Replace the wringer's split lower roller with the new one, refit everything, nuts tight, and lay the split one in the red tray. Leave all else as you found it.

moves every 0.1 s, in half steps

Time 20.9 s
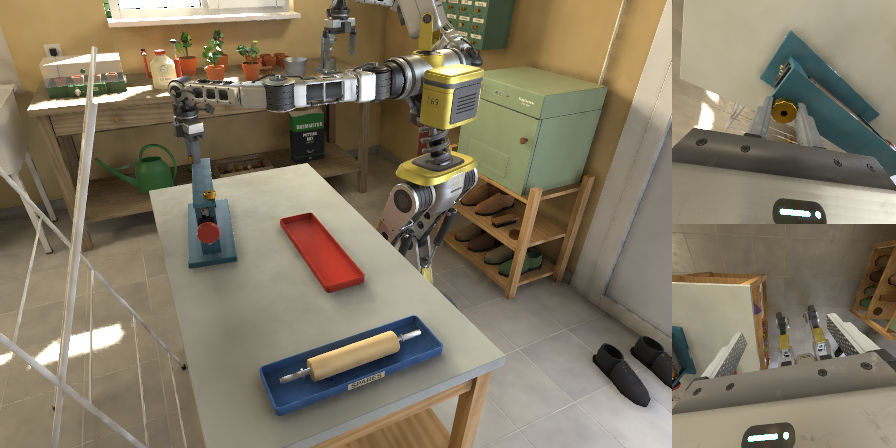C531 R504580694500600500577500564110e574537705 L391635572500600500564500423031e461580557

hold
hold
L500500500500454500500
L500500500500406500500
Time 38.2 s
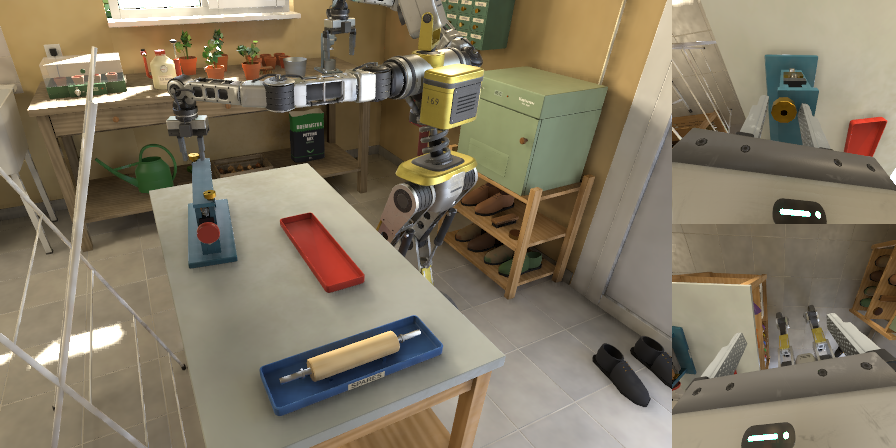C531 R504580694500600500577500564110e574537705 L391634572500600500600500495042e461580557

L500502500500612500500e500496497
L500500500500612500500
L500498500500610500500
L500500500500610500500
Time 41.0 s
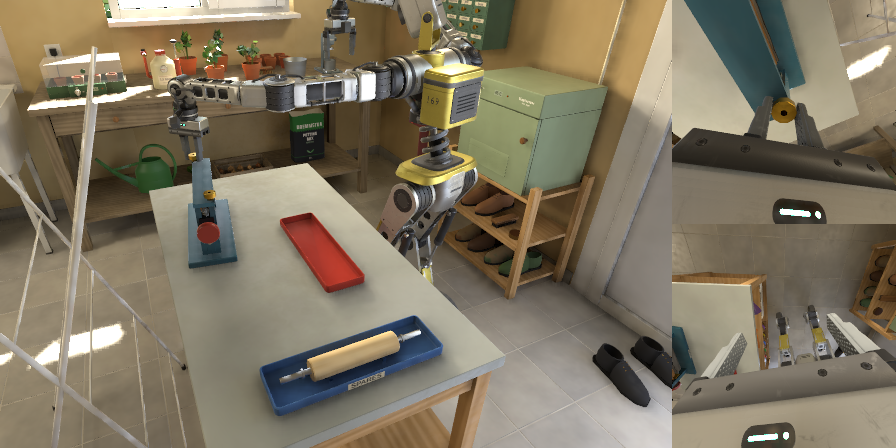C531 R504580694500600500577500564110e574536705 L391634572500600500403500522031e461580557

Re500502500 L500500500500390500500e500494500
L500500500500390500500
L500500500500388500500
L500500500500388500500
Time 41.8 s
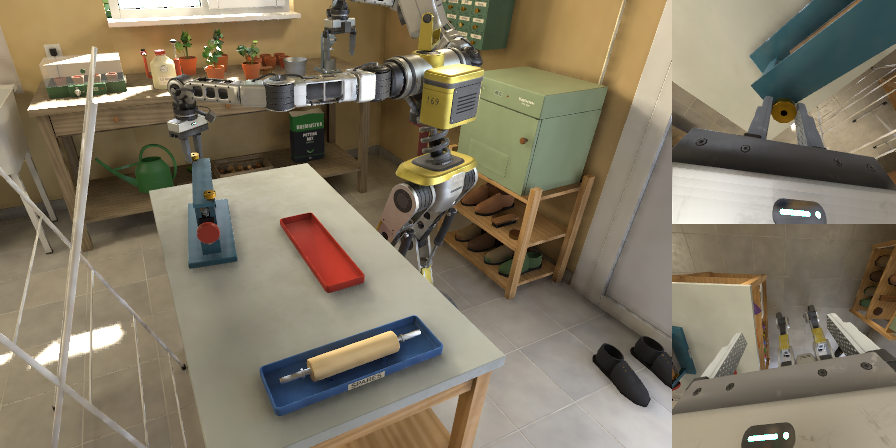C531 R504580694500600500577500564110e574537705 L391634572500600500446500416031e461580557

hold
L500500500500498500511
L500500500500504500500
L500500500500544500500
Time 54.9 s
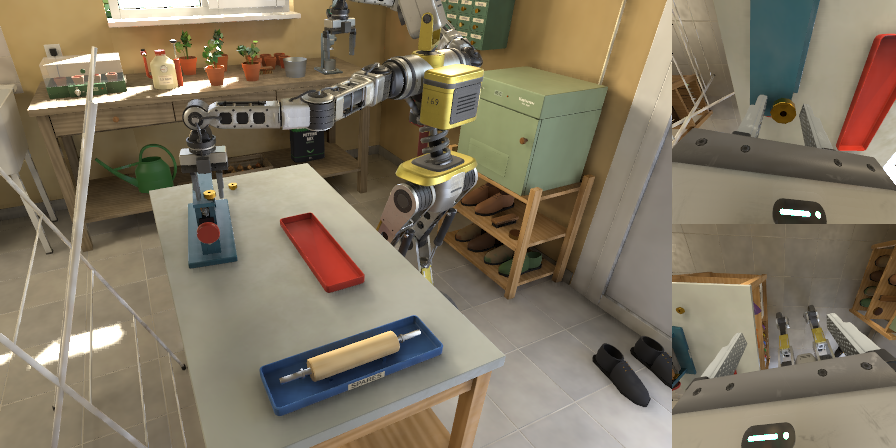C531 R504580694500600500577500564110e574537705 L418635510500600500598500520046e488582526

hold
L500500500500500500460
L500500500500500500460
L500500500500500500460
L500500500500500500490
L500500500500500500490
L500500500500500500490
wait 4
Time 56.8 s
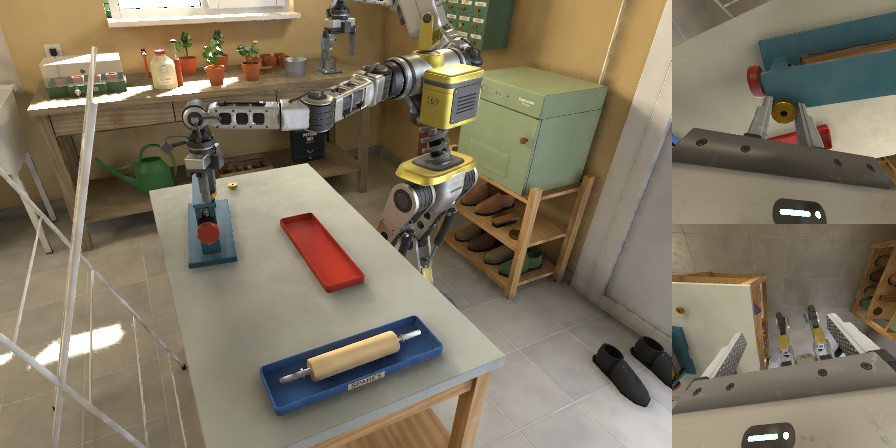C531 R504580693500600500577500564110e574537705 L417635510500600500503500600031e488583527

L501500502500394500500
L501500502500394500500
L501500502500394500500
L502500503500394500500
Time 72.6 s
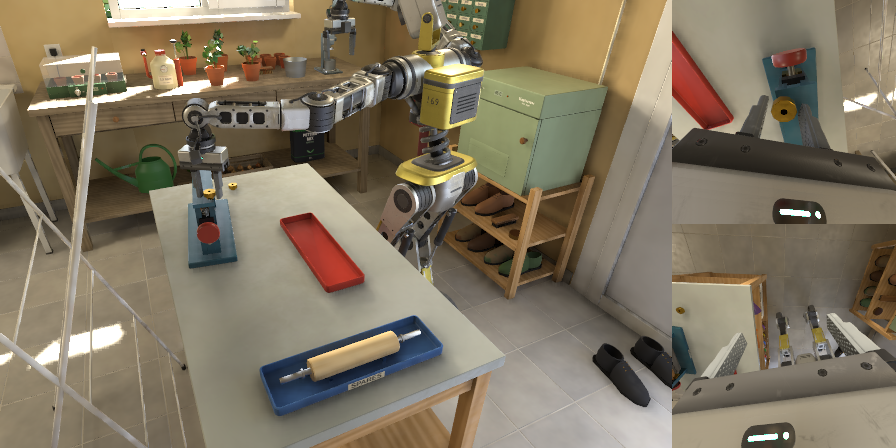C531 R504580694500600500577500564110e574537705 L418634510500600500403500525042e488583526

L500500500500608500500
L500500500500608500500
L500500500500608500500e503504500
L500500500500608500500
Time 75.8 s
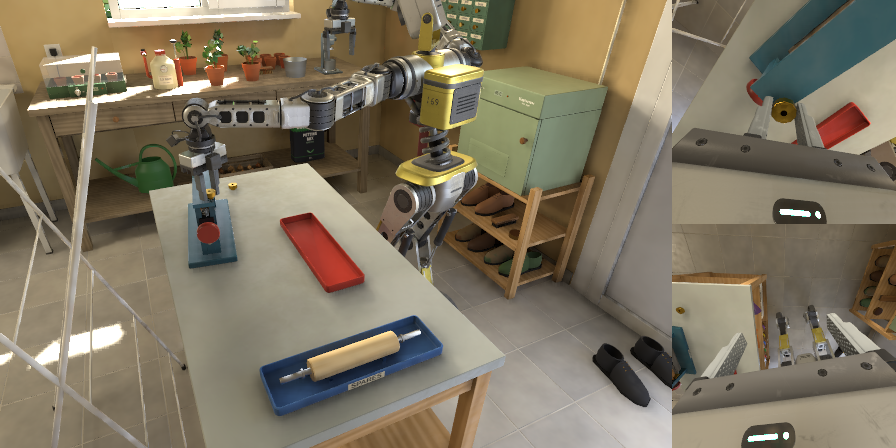C531 R504580693500600500577500564110e574537705 L418634510500600500548500588031e488582526

L501498502500392500500
L501498502500390500500
L501498502500390500500
L501498502500392500500
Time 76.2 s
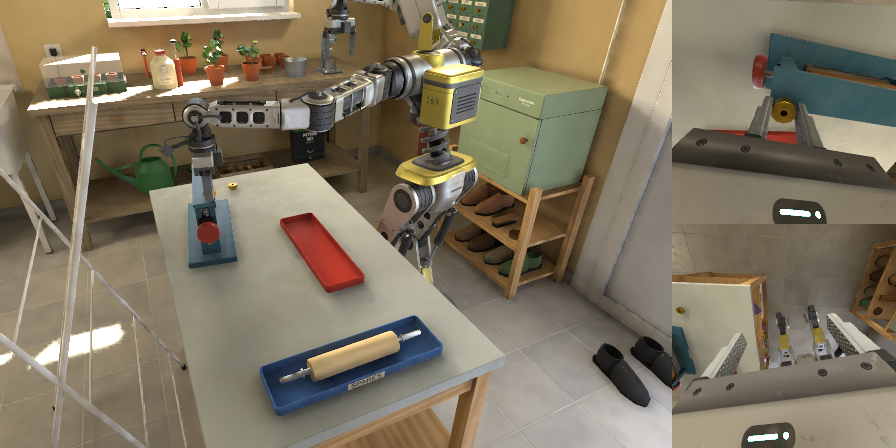C531 R504580693500600500577500564110e574537705 L418634510500600500468500595031e488583526

L501498502500392500500
L501498502500392500500
L501498502500392500500e498510501
L501498502500390500500
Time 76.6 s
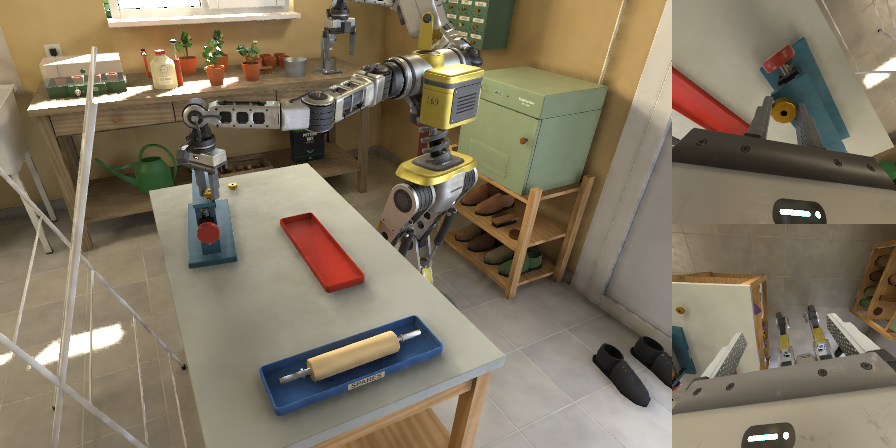C531 R504580693500600500577500564110e574537705 L418634510500600500409500541031e488584526

L500498503500390500500
L500498503500392500500
L500498503500392500500
L500498503500392500500
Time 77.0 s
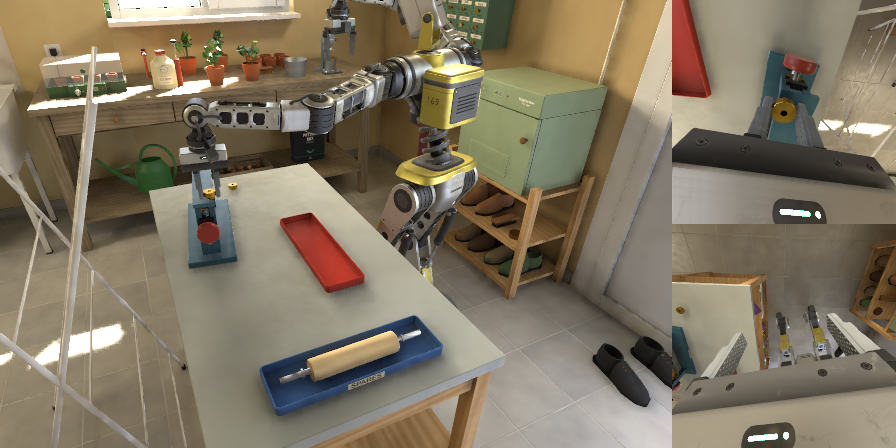C531 R504580693500600500577500564110e574537705 L418634510500600500408500461031e488584527

L500498503500392500500
L500498503500390500500
L500498503500390500500
L500498503500400500500
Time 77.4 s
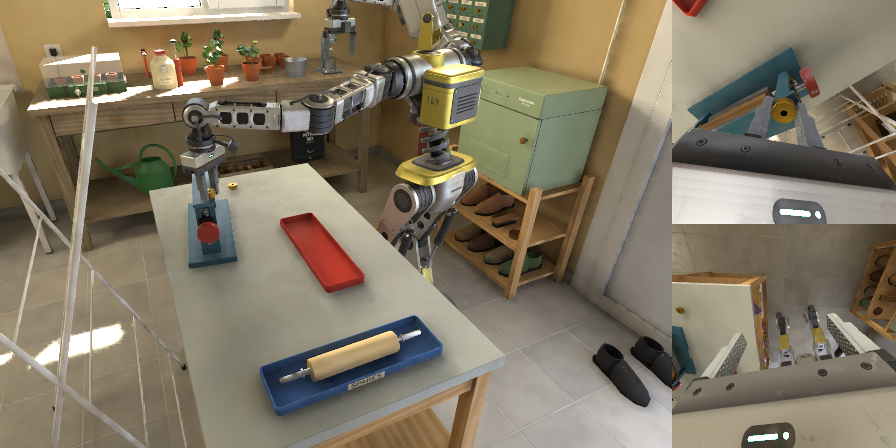C531 R504580693500600500577500564110e574537705 L418634510500600500467500406031e488584527

L500498503500438500500
L500498503500478500500
hold
hold
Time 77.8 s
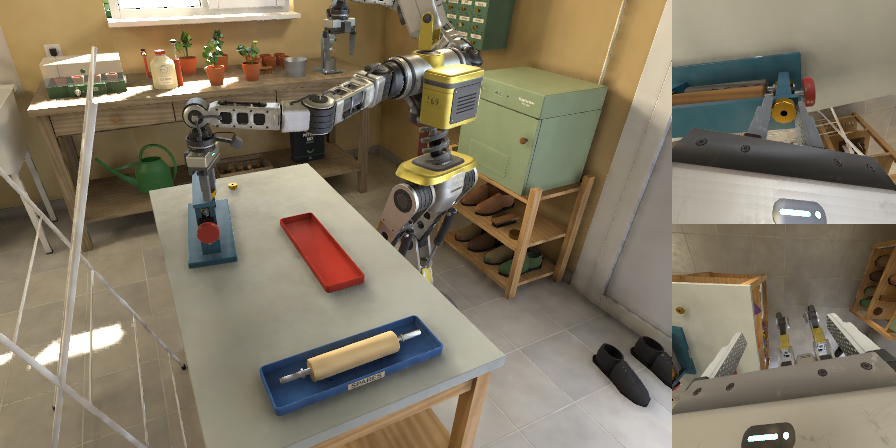C531 R504580693500600500577500564110e574537705 L418634510500600500494500400031e488584526

L498498501500498500511
L498498501500504500500
L500500500500544500500
L500502500500586500500e500502500
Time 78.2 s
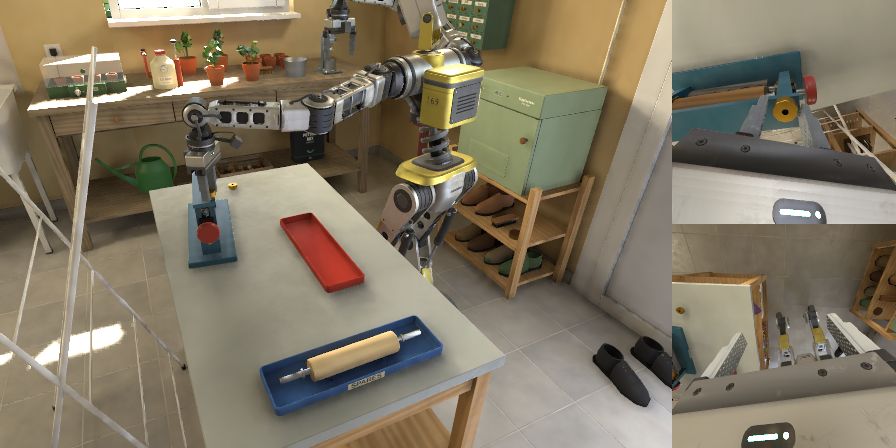C531 R504580694500600500577500564110e574537705 L418633510500600500481500402042e488584527

L500500500500606500500
L500500500500608500500
L500500500500608500500
L502500499502608499500
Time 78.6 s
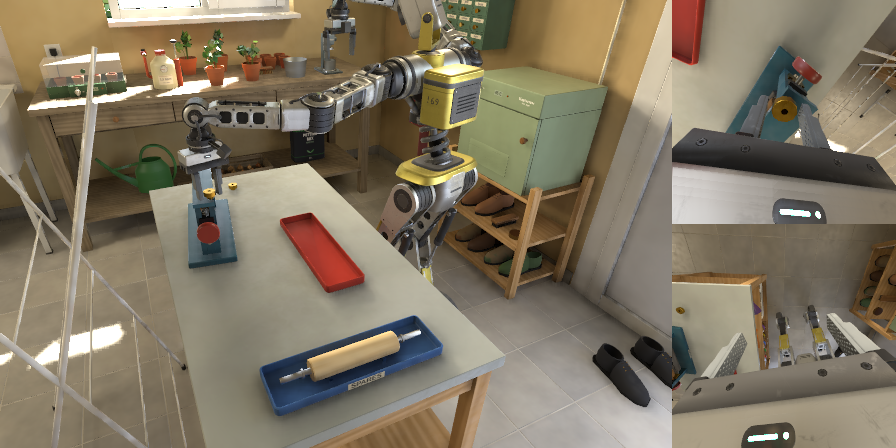C531 R504580694500600500577500564110e574537705 L418634510500600500416500446042e488584527

L500500500502610499500
L500500500500610500500
L500500500500608500500e503502500
L500500500500608500500
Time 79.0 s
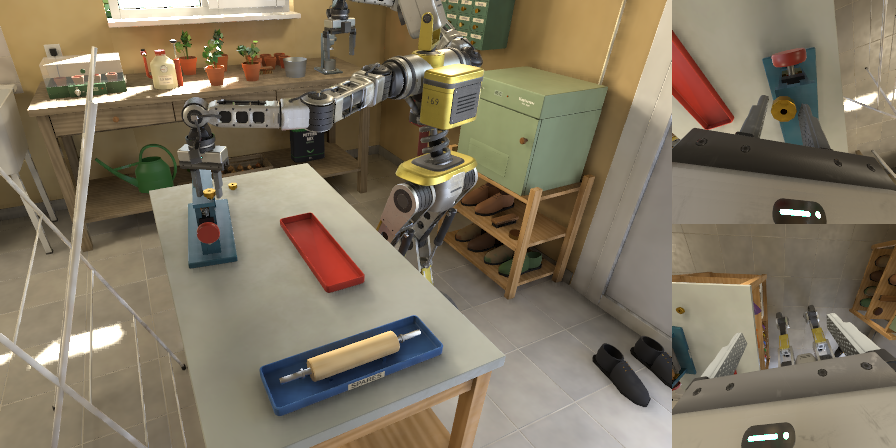C531 R504580694500600500577500564110e574537705 L418633510500600500403500525042e488583527

L500500500500608500500
L500500500500608500500
L502500499500610500500
L500500500500610500500
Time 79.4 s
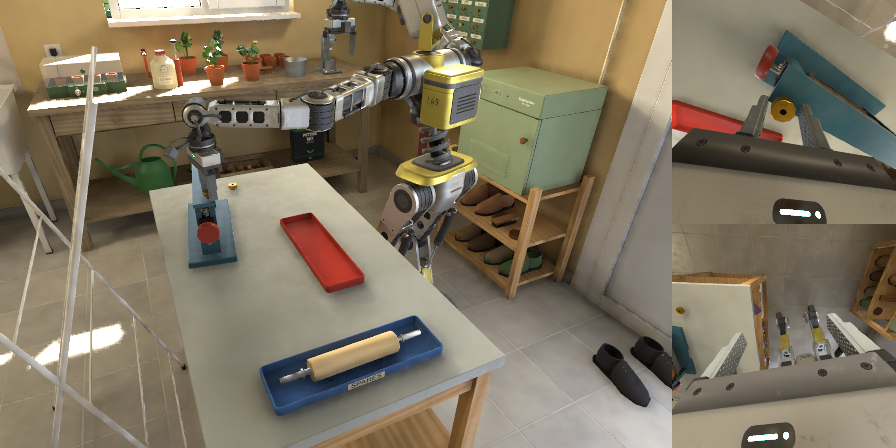C531 R504580694500600500577500564110e574537705 L418634510500600500453500588042e488582526

L500500500500608500500
L500500500500608500500
L500500500500608500500e500502500
L500500500500608500500
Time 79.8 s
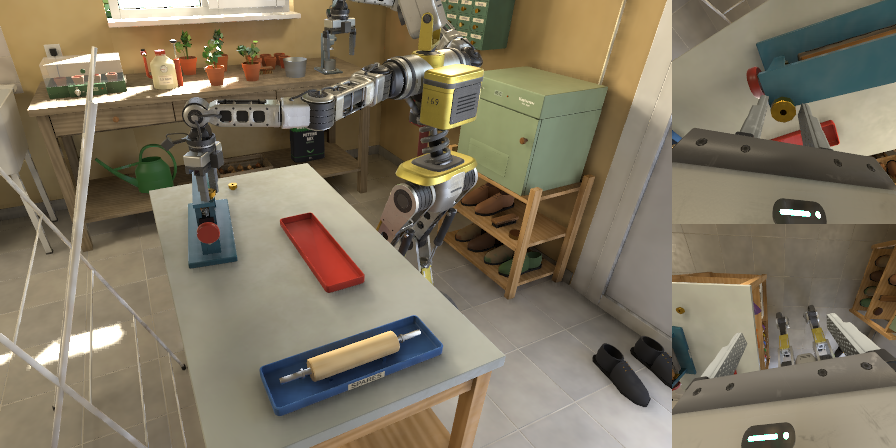C531 R504580694500600500577500564110e574537705 L418634510500600500532500595042e488582526

L500500500500610500500
L500500500500610500500
L500500500500608500500
L500500500500608500500
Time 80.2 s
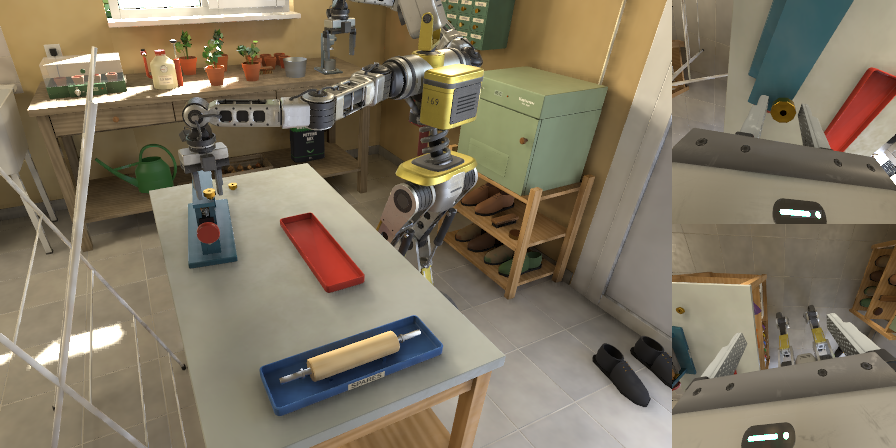C531 R504580694500600500577500564110e574537705 L418634510500600500591500541042e488582526

L500500500500608500500
L500500500500608500500e498506501
L498500501500610500500
L498500501500610500500
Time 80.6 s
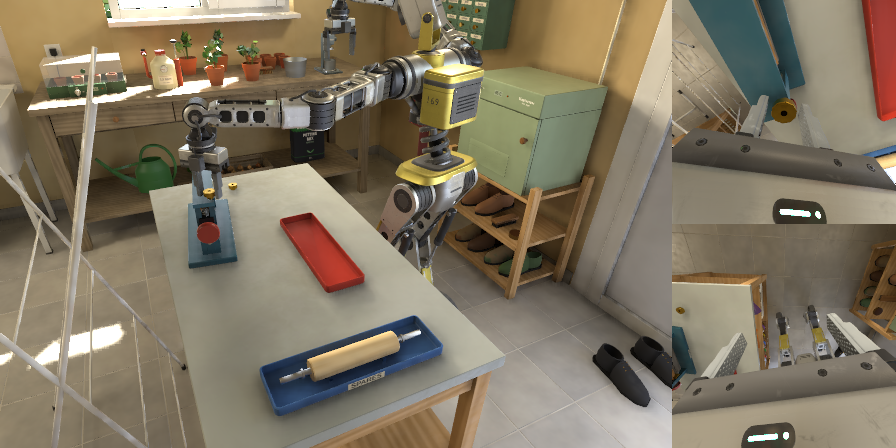C531 R504580694500600500577500564110e574537705 L418634510500600500592500460042e488582526

L500500500500608500500
L502500499500600500460
L502500499500564500460
L500500500500518500463
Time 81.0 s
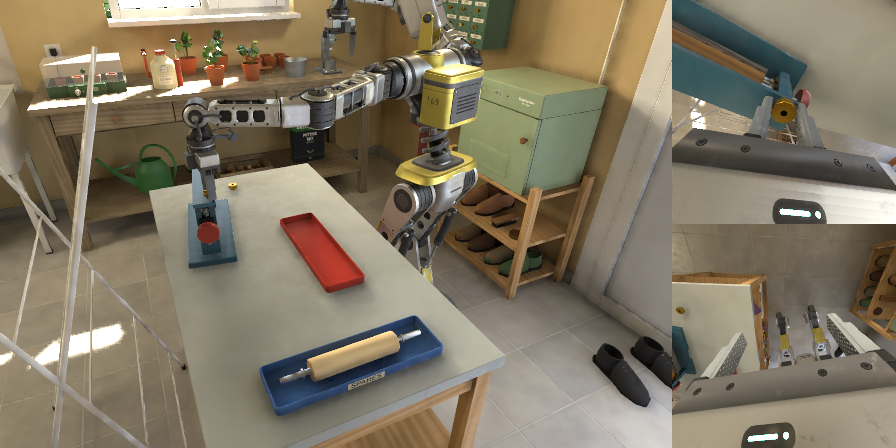C531 R504580694500600500577500564110e574537705 L418634510500600500547500411031e488581526

L498500501501460502500
L498500501501414502500
L498500501500394500500
L498500501500390500500
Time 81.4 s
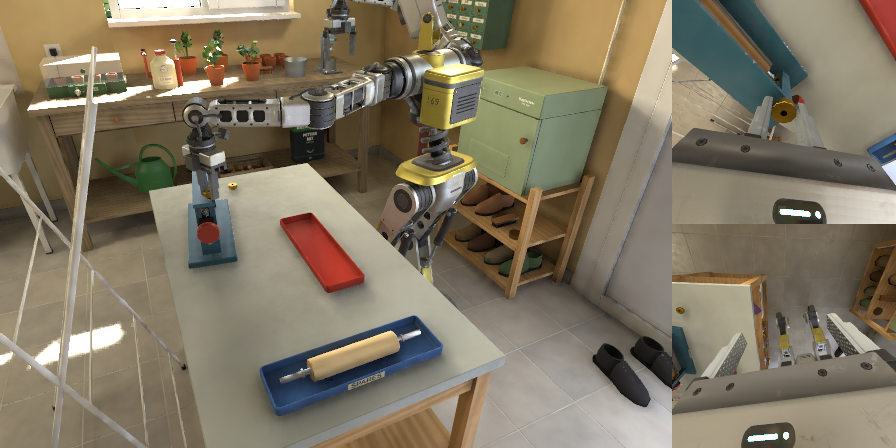C531 R504580694500600500577500564110e574537705 L418634510500600500584500446031e488581526

L498500501500390500500e501506502
L500500500500390500500
L500500500500390500500
L500500500500390500500
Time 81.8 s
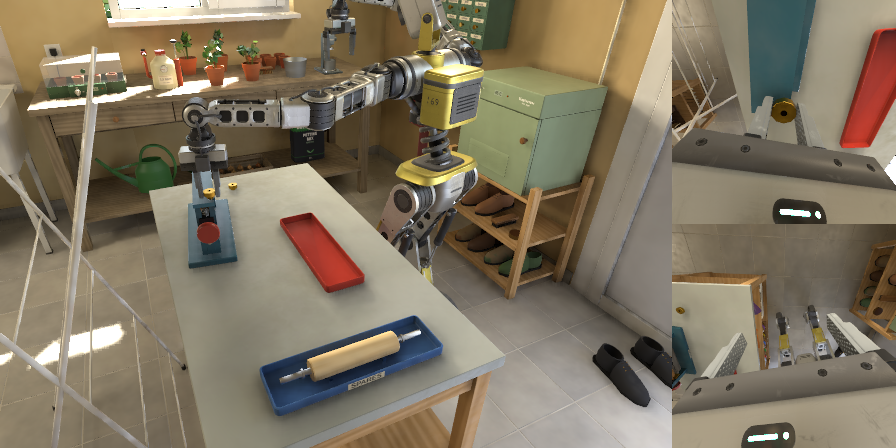C531 R504580694500600500577500564110e574537705 L418634510500600500597500526031e488582526

L500498500500390500500
L500498500500390500500
L500498500500390500500
L501498502500390500500e498510501
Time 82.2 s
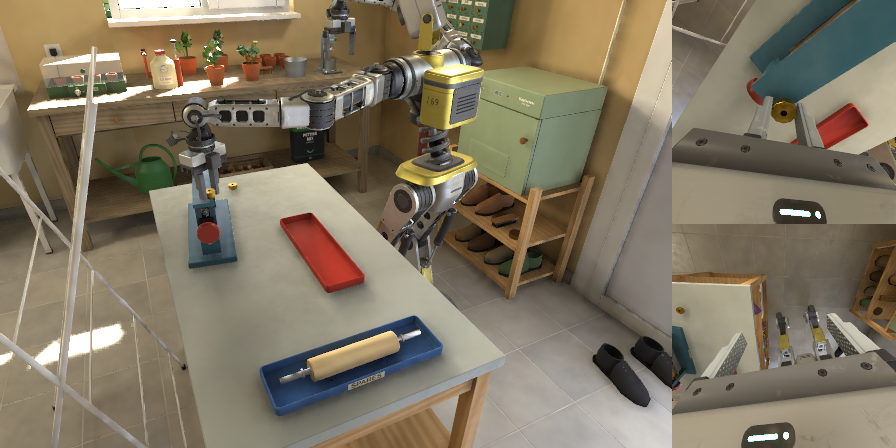C531 R504580693500600500577500564110e574537705 L418633510500600500546500589031e488582526

L501498502500390500500
L501498502500390500500
L501498502500390500500
L501496502500390500500
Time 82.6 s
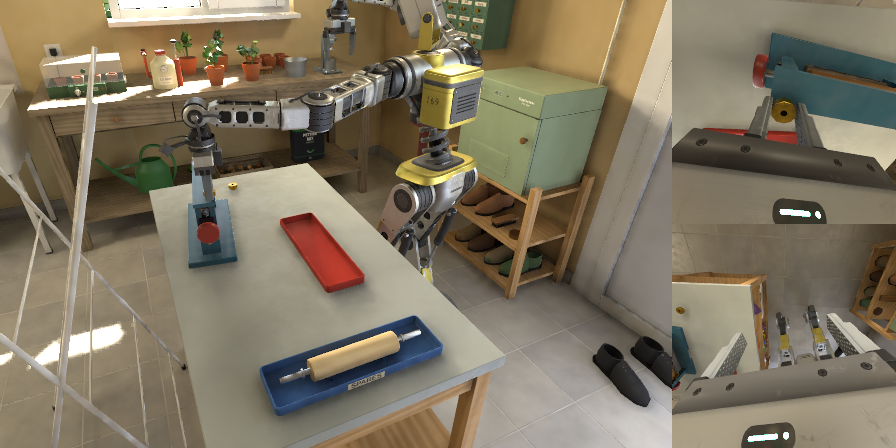C531 R504580693500600500577500564110e574537705 L418633510500600500465500594031e488583527

L501496502500390500500
L502494503500390500500
L502494503500390500500
L501492504500390500500
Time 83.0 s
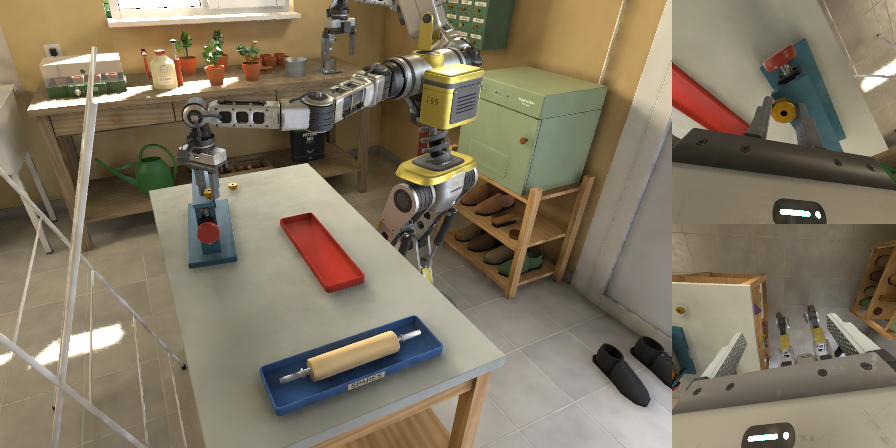C531 R504580693500600500577500564110e574537705 L418633510500600500407500537031e488583526

L501492504500390500500
L501492504500398500500e494506502
L500494503500436500500
L499500498500476500500
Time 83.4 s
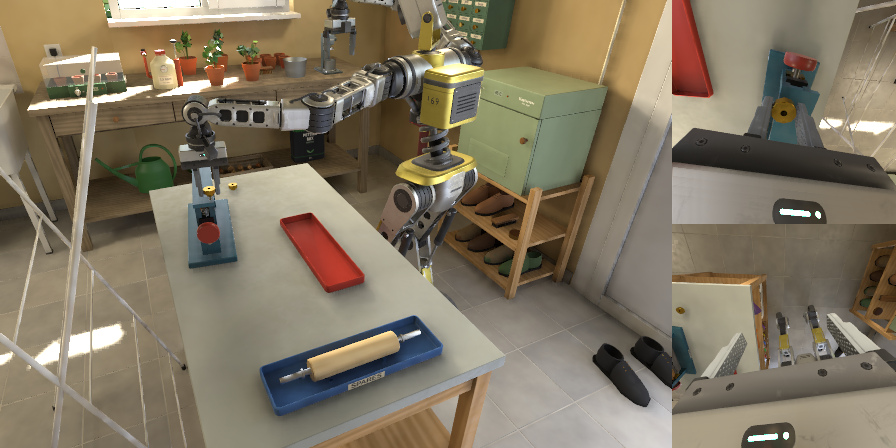C531 R504580694500600500577500564110e574536705 L418632510500600500405500470031e488584527

hold
hold
L503488500
L507476503
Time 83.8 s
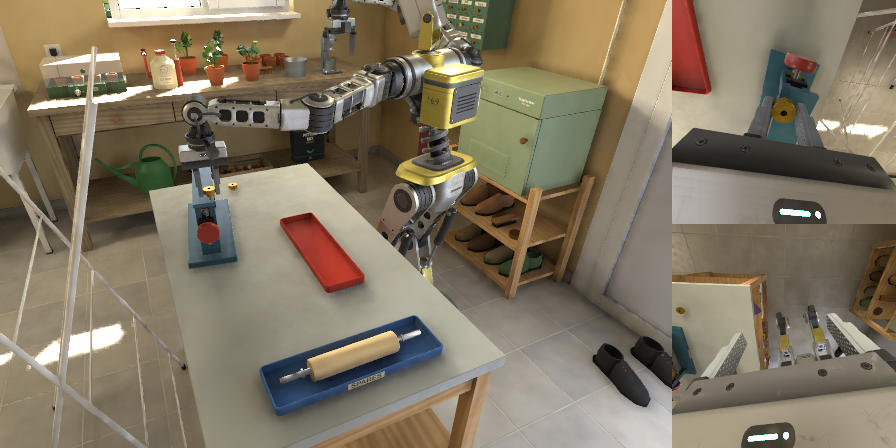C531 R504580694500600500577500564110e574537705 L418631510500600500405500468031e488584527

L525476507
L545486515
L564510518
L572538522
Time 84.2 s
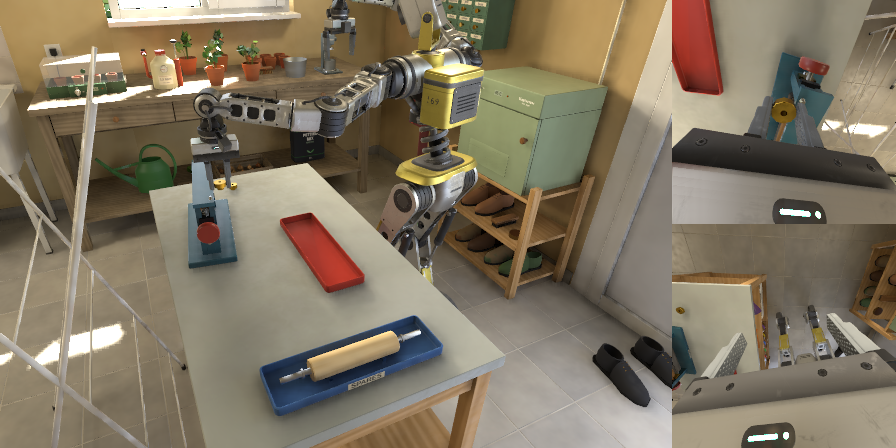C531 R504580694500600500577500564110e574537705 L427629513500600499405500468031e498585521

L568562523
L558576520
L546584517e550534491
L536590513e538540498
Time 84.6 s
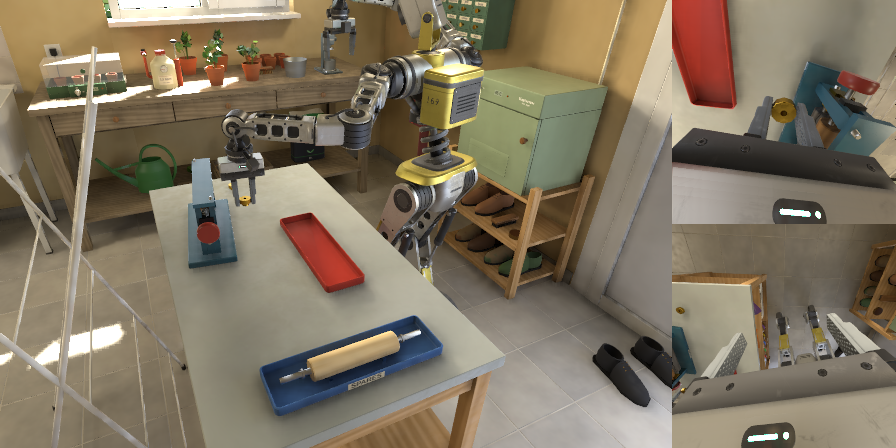C531 R504580694500600500577500564110e574537705 L440645517500600500405500468031e512592517

L527594510
L519594506
L514592502
L510586503
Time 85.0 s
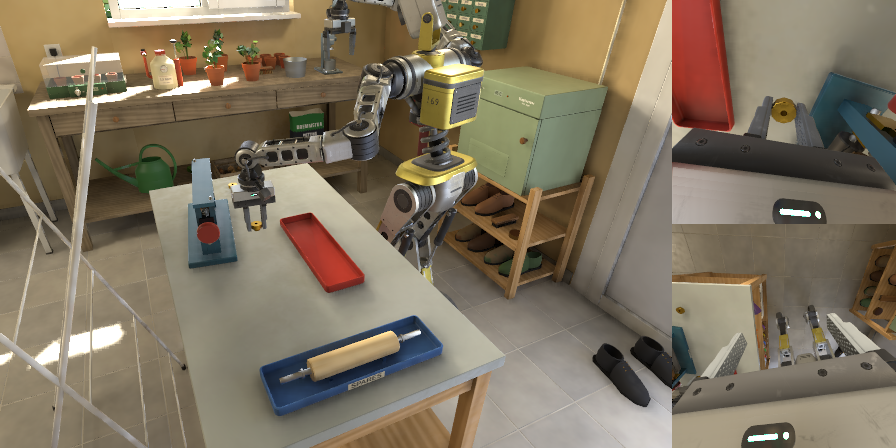C531 R504580694500600500577500564110e574537705 L444666519500600500405500468031e515599518

L506570501
L503550500
L500532500
L497518500
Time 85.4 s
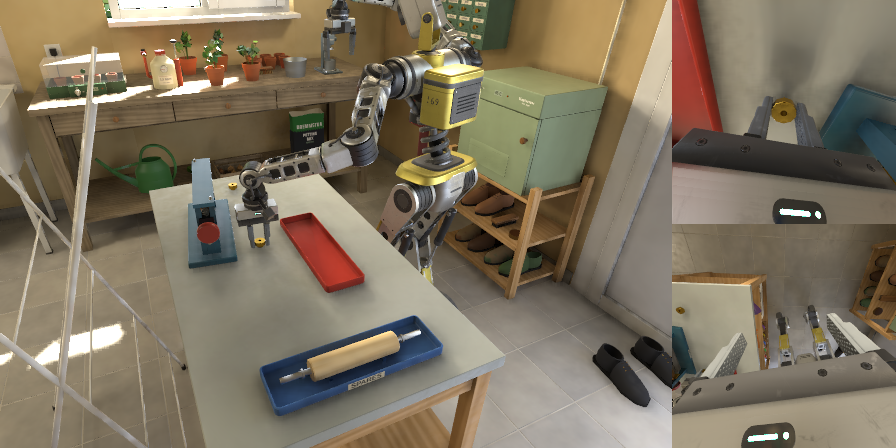C531 R504580694500600500577500564110e574537705 L445678519500600500405500468031e514603519

L500508500
hold
hold
hold
L500502500500500500515
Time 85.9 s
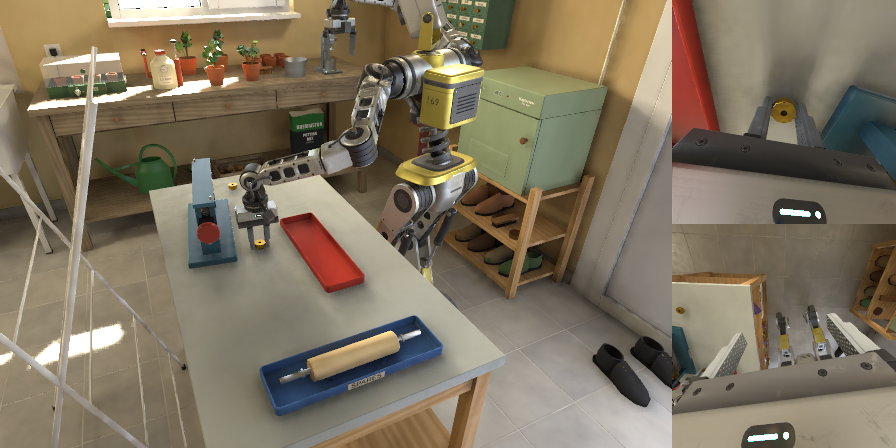C531 R504580694500600500577500564110e574537705 L445679519500600500405500468031e514603519

hold
hold
hold
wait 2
L500484500e504500499
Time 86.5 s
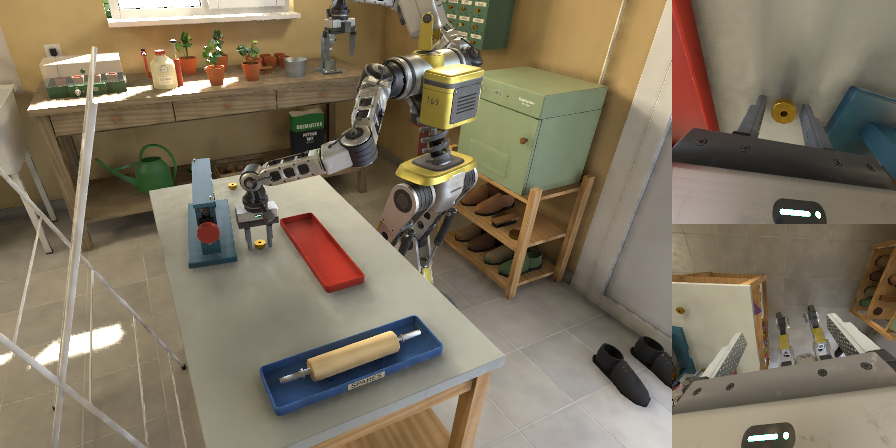C531 R504580694500600500577500564110e574537705 L445680519500600500405500468046e514603519

L500466500500504500500e507492495
L500440500500522500500e510476490
L500416500500544500526e506466488
L497400502500568500500
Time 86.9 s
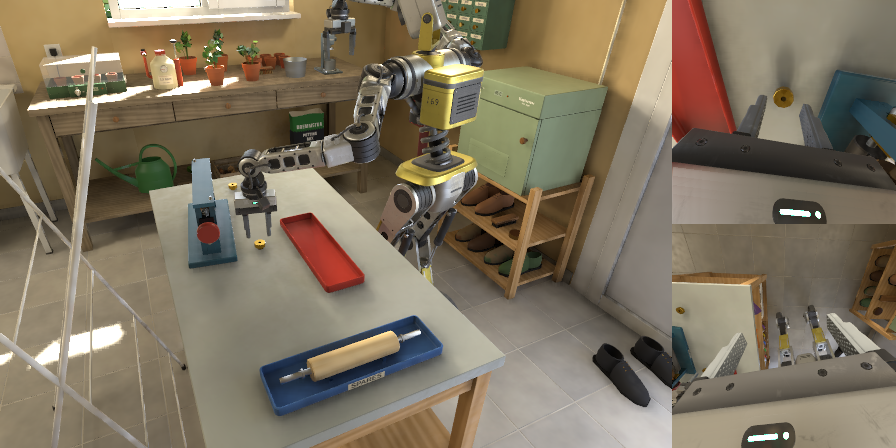C531 R504580694500600500577500564110e574537705 L445667519500600500401500485048e516599518

L495396503500586500500
L491400504499596498500
L487406506499600498500e483464497
L483412510502602499500e483470500
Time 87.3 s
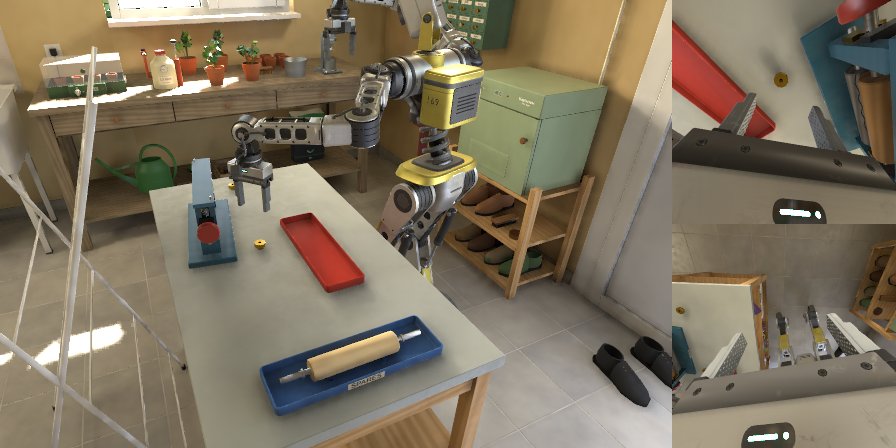C531 R504580694500600500577500564110e574537705 L443645520500600499415500552072e515589516

L479416512502600499500e475474503
L472422515500600500500
L462430519500600500500
L454440525499602498500
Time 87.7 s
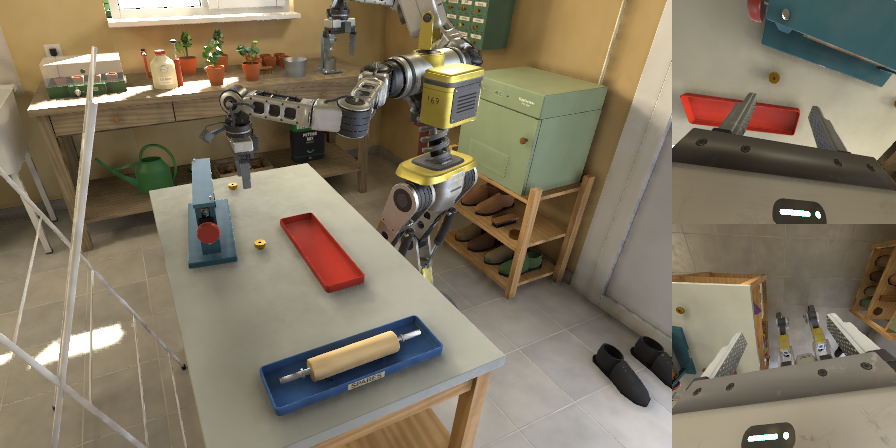C531 R504580694500600500577500564110e574536706 L437627523500600500474500597072e508583517

Re500502500 L446448531499602498500e441466520
L435462536500600500500e432470528
L426476540500600500500e428484536
L416492544500600500500e420496547
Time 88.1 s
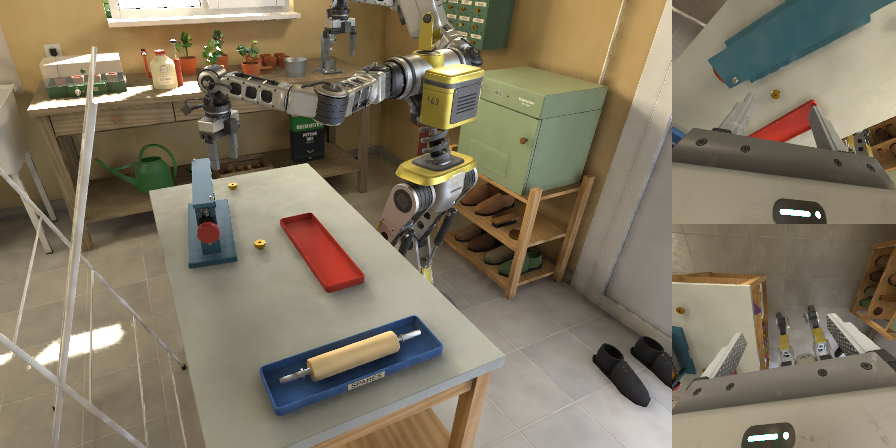C531 R504580694500600500577500564110e574537705 L423618531501600500549500587072e493577523

L413508547500598503500
L422532543500588503500
L438548534498574501500
L462548519498550501500
